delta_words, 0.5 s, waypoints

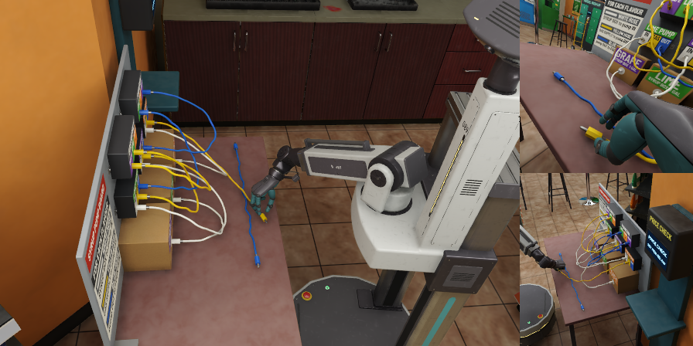R 91 1308 1253, 3 95 -31, -89 -12 -44, 24, tips 15 28 122, 24 67 123, 7 67 123, -9 32 78, -18 32 70. Base. Camera 2095, 4 66 75, 100 -6 0

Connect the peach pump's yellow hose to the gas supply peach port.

R right 2 down 20 away 1 tipaway 0 close 1t500499500i500500500m500500500r500499499l500500501 B500500500
